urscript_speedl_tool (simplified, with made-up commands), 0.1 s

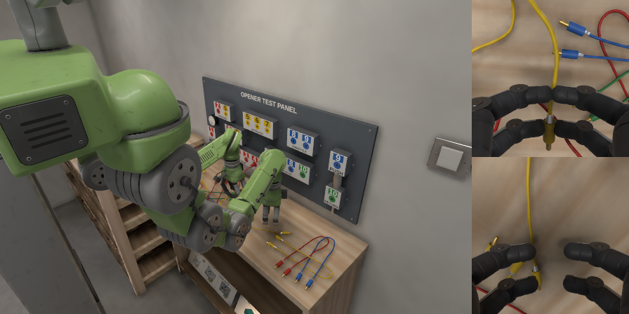R 93 752 798, 0 100 -1, 19 1 98, 24, tips 19 -20 130, 18 20 131, -18 20 131, -18 -20 131. L -45 725 910, 0 100 0, -66 0 75, 0, tips 19 8 130, 18 -5 131, -18 -12 130, -18 11 129. Base. Camera 805, -3 51 86, 100 6 0

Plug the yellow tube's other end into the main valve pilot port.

right: speedl(in_tool([-0.012, -0.005, 0.003, 0.00, 0.00, 0.00]), a=5)
right: rq_move(206)
right: set_thumb([0.000, 0.000, 0.000])
right: set_index([0.000, 0.000, 0.000])
right: set_middle([0.000, 0.000, 0.000])
right: set_ring([0.000, 0.000, 0.000])
left: speedl(in_tool([-0.003, -0.011, 0.003, 0.00, 0.00, 0.00]), a=5)
left: rq_move(254)
left: set_thumb([0.000, 0.000, 0.000])
left: set_index([0.000, 0.000, 0.000])
left: set_middle([0.000, 0.000, 0.000])
left: set_ring([0.000, 0.000, 0.000])
set_base([0.000, 0.000, 0.00])
